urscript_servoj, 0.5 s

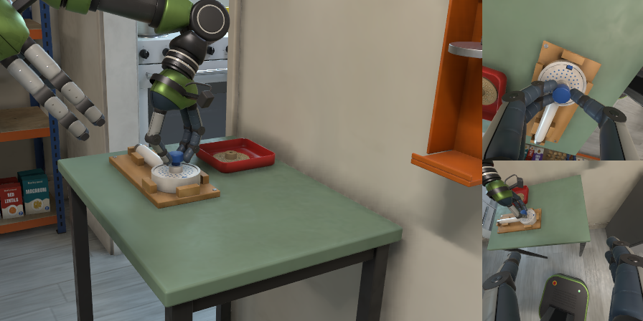R joints -9 -25 128 54 -76 67, 404 -55 1091, 57 29 -77, 31 -94 -13, 126, tips 0 -75 146, 12 74 147, -12 74 147. L joints 3 31 44 19 -109 29, 572 216 920, 2 0 -100, -85 -53 -1, 18, tips 0 18 144, 12 -17 146, -12 -17 146. Torso joints 830. Base. Camera 440 -747 1256, 24 91 -33, 97 -24 3
servoj([-0.1580, -0.4347, 2.2259, 0.9355, -1.3181, 1.1756]) # right
rq_move(0) # right
set_thumb([0.000, -0.075, 0.146]) # right
set_index([0.012, 0.074, 0.147]) # right
set_middle([-0.012, 0.074, 0.147]) # right
servoj([0.0591, 0.5424, 0.7662, 0.3344, -1.9063, 0.5111]) # left
rq_move(219) # left
set_thumb([0.000, 0.018, 0.144]) # left
set_index([0.012, -0.017, 0.146]) # left
set_middle([-0.012, -0.017, 0.146]) # left
set_torso([0.830])
set_base([0.000, 0.000, 0.0000])

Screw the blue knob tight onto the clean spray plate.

servoj([-0.1586, -0.4358, 2.2270, 0.9356, -1.3178, 1.1757]) # right
servoj([-0.0909, 0.5345, 0.7769, -0.4030, -1.8836, -0.6241]) # left
rq_move(249) # left
set_thumb([0.000, 0.006, 0.139]) # left
set_index([0.012, -0.005, 0.142]) # left
set_middle([-0.012, -0.007, 0.142]) # left
set_base([0.000, 0.000, -0.0002])
